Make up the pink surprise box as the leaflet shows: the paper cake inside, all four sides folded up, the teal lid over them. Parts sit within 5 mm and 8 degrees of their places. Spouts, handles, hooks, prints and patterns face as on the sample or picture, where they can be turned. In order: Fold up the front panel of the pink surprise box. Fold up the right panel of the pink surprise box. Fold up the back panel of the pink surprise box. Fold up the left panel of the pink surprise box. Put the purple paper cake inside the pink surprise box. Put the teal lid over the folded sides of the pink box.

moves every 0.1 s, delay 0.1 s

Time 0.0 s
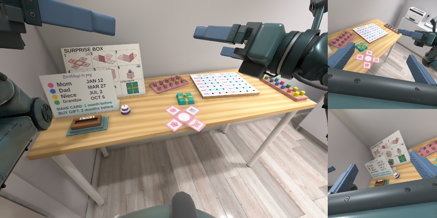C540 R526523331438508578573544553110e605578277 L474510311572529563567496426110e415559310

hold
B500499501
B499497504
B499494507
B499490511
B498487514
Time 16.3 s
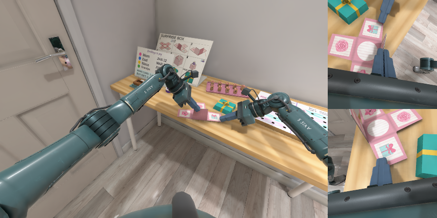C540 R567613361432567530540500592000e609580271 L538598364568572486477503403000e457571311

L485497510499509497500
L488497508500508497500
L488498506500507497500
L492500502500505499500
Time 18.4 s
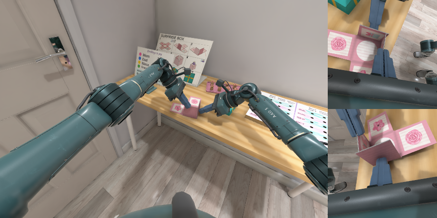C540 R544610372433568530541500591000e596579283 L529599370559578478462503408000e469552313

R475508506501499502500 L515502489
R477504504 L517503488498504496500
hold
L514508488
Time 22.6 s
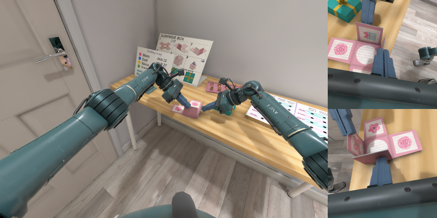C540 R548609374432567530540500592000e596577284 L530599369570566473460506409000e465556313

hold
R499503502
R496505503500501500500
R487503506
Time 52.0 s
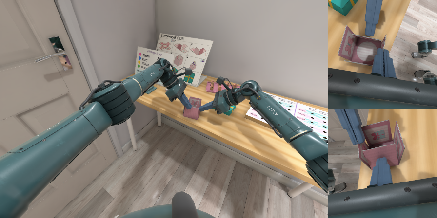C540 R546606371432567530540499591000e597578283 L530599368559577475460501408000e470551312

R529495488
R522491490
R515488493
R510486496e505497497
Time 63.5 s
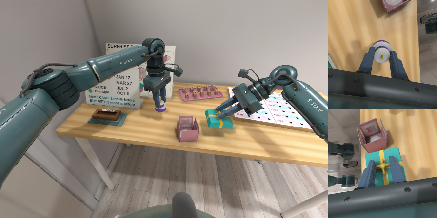C540 R552589343430571505506499600029e611572274 L499588360509599493441500419031e435544317

R492483454500492500500 L538492472500505500500
R494486463500494500500 L539497472500505500500
R495490474499496500500 L538501472499504500500
R497495486499497501500 L530504478499503499500
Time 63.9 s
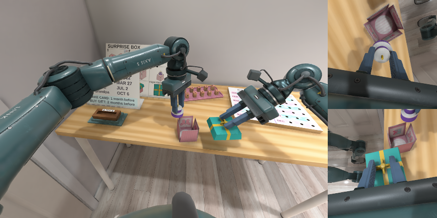C540 R548582325430571498497499600029e618571265 L516586348508599492435500424031e444543317

L521505485500503499500
L511503492
hold
R500500500
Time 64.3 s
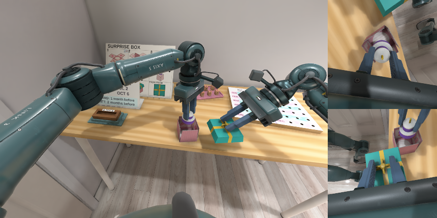C540 R548581323429571496495500600029e619571264 L524587342509599492433500426031e451544317

hold
L500501500
L501509499
L501518499500499501500
L501527499
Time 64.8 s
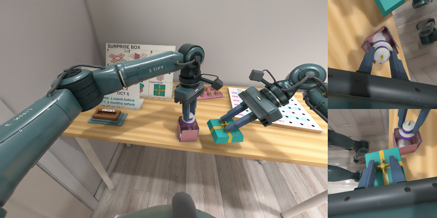C540 R548581323429571496495500600029e619571264 L524590342509599492433500426031e451544317

L500532500
L499531500
L500526500
L500520500
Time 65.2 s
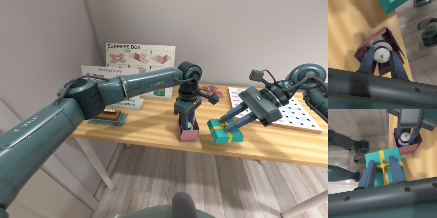C540 R548581323429571496495500600029e619571264 L524603341508599492434499425031e450551317

L500515500
L500508501
L500502500
hold
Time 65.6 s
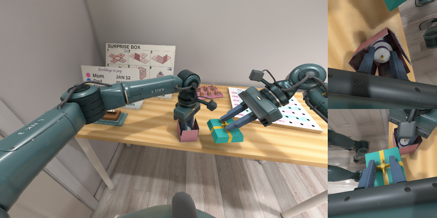C540 R548581323429571496495500600029e619571264 L525608342508599492434499425031e451554316

hold
L500499500
L501498500
L501499499
L501502499500500500510
L500502500500500500505
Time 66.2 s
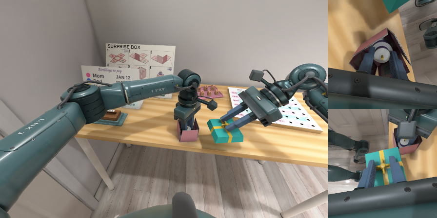C540 R548581323429571496495500600029e619571264 L525608341508599492434499425031e451554316

L500501500
hold
hold
hold
L500493500
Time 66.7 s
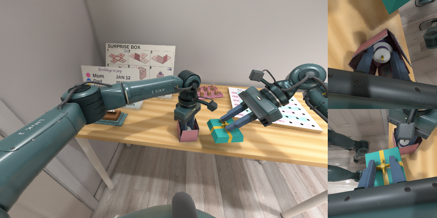C540 R548581323429571496495500600029e619571264 L525608341508599492434499425036e451554316

L500485500
L500474500
L500467500
L500469500
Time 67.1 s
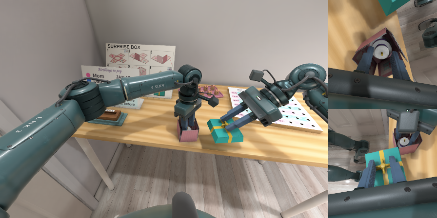C540 R548581323429571496495500600029e619571264 L525602341508599492434499425036e451551317

L500476500
L501487500
hold
L500500500
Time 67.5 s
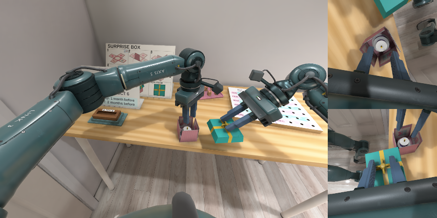C540 R548581323429571496495500600029e619571264 L525591341508599492434499425036e451546317

hold
L500500500500499500540
L500501501500496499540
L500501501500493499540
L501501501500488499540
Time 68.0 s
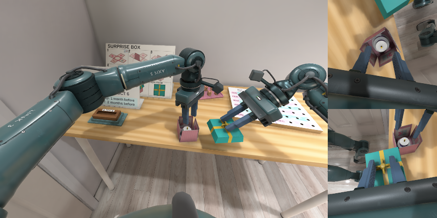C540 R548581323429571496495500600029e619571264 L525592341509599492436500423050e451546317

L502502501500484499539
L501503501499483499500
L501503501499483499500
L501502501500483499500
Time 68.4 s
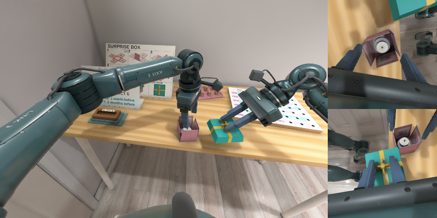C540 R548581323429571496495500600029e619571264 L526592342512599494454500411086e449547317

L501502501500484499500
L501502502500484499500
L501502502500483499500
L500502501499483499500
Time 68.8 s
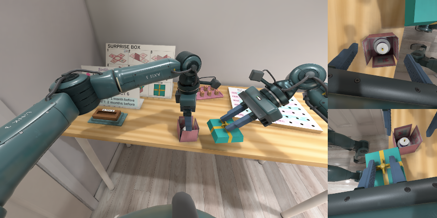C540 R548581323429571496495500600029e619571264 L526593342515599497478501402098e447547317

L500502501499484499500
L501501501500487499500
L501502501500491499500
L500504501500495500500
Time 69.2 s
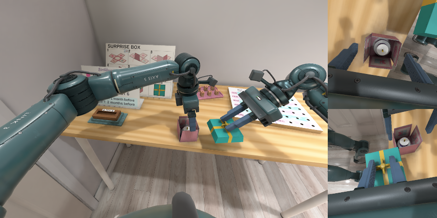C540 R548581323429571496495500600029e619571264 L526594343517599501502500400098e446548317

L499508500
L500512499
L500515500
L500513500
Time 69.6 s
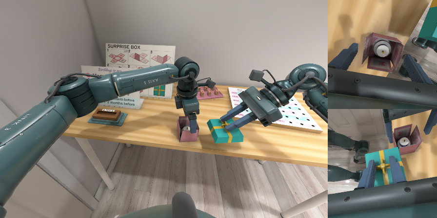C540 R548581323429571496495500600029e619571264 L526597343517599501507500400098e446550317

L500509500500500500497
L500505499
L500502498500500500497
L500500498
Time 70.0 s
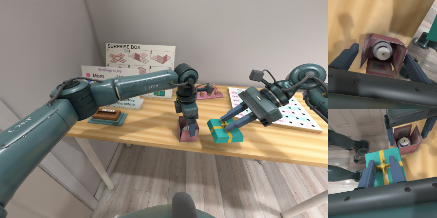C540 R548581323429571496495500600029e619571264 L526602343517599501507500400095e446552317

L500499499500500500497
hold
L501500500500500500497
hold
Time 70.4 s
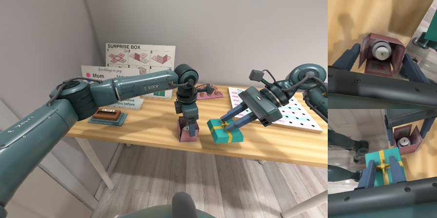C540 R548581323429571496495500600029e619571264 L526602342517599501507500400089e445552317

L500500500500500500497
hold
L500500500500500500497
hold
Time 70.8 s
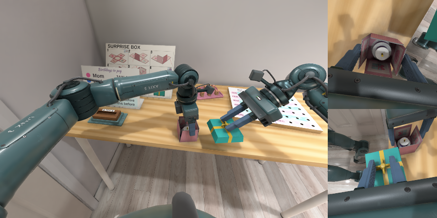C540 R548581323429571496495500600029e619571264 L526602342517599501507500400083e446552317

L500500500500500500497
hold
L500500500500500500497
hold
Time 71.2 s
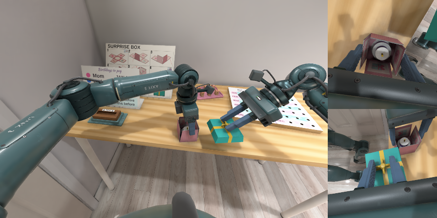C540 R548581323429571496495500600029e619571264 L526602342517599501507500400077e446552317

L500500500500500500497
hold
L500500500500500500497
hold
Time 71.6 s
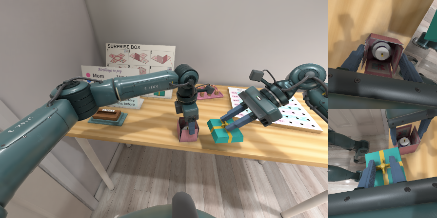C540 R548581323429571496495500600029e619571264 L526602342517599501507500400071e446552317

hold
hold
L500500500500500500512
hold
hold
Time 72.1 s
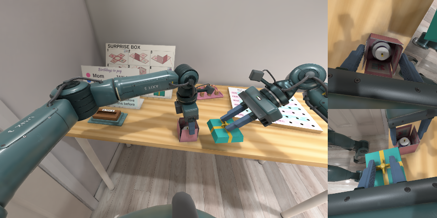C540 R548581323429571496495500600029e619571264 L526602342517599501507500400076e446552317

hold
L500498500
L500490500
L500482500
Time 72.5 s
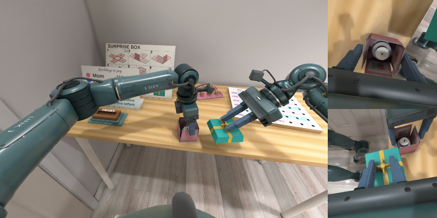C540 R548581323429571496495500600029e619571264 L526601342517599501507500400080e446552317

L500478500
L500479500
L500487500
hold
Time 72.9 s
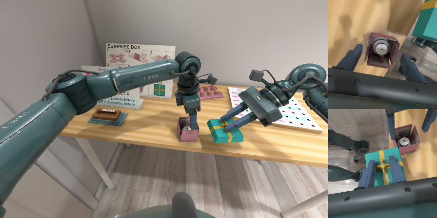C540 R548581323429571496495500600029e619571264 L526592342517599501507500400080e446547317

hold
hold
R492501506 L495494501501497498500
R483502512 L489486502502493495500
R472503519501500499500 L483477503504490493500
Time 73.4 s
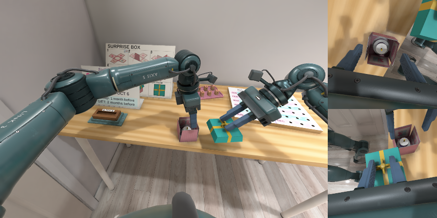C540 R547581324429571496495500600029e618571265 L525591343518598502509501400080e444547317

R465504524501499499500 L479472503505487491500
R463505526 L477470504505486491500
R463505526501500500500 L478471504505486491500
R468507523501500500500 L482476502504489493500
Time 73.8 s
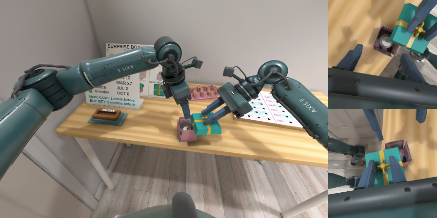C540 R533583334430571496493500600029e607572277 L517579344529595513527505404080e430544316

R475509518 L487483502502492495500
R487511510501500500500 L494491502501496497500
R497510503
R500506500
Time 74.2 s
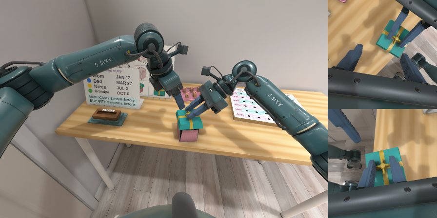C540 R522587341430571496493499600029e598573285 L511571345535591522540506408080e421542314

hold
hold
hold
R500505500
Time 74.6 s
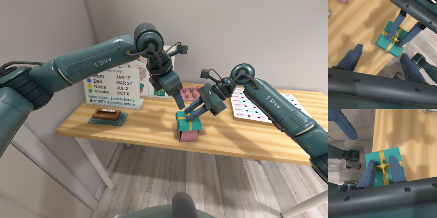C540 R522589341430571496493498600029e598574284 L511571345535591522540506408080e421542314

R500510500
R501512500
R501510500
R501508500
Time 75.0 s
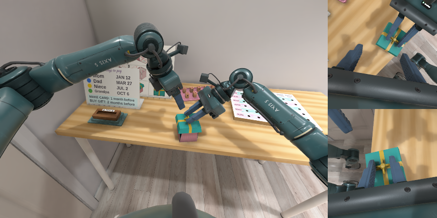C540 R522593341430571496493498600029e598575283 L511571345535591521540506408080e421542314

R500507500
R500506500
R500504500
R500503500
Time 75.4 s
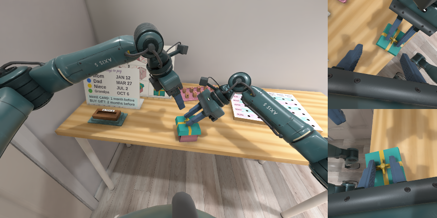C540 R522595341430571497493498600029e598577283 L511571345535591521540506408080e421542314

hold
hold
R500500500
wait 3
R500500500500500500507
hold
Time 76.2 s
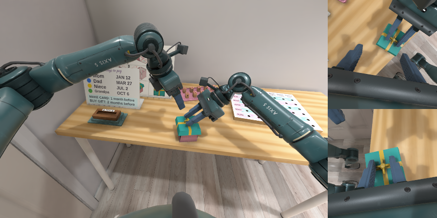C540 R522595341430571496493498600029e598577283 L511571345535591521540506408080e421542314

hold
hold
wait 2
R500495500
R502489500500500500508
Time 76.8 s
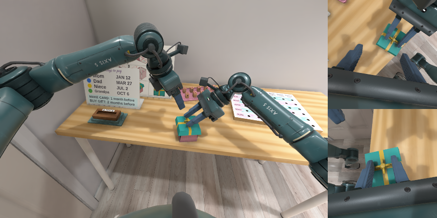C540 R522595341430571496493498600036e598577283 L511571345535591521540506408080e421542314

R514482500
R528477501
R540476503
R544478504
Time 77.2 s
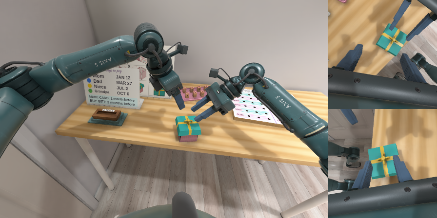C540 R531587342430571497493498600044e601573282 L511571345535591521539506408080e421542314

R538483503
R527487502
R514494500
hold
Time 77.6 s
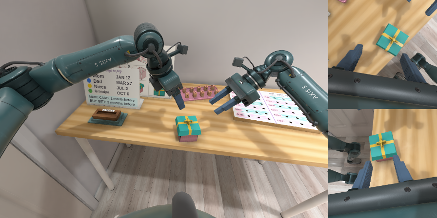C540 R545580343430571497493498600044e607568280 L511571345535591521540506408080e421542314

hold
hold
hold
hold
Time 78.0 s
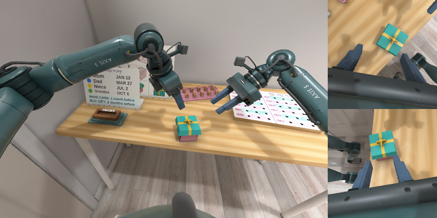C540 R546580343430571497493498600044e608567279 L511571345535591521540506408080e421542314

hold
hold
hold
hold
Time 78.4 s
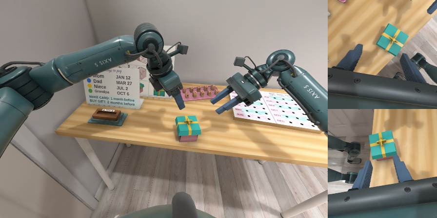C540 R546580343430571497493498600044e608567279 L511571345535591521540506408080e421542314

done
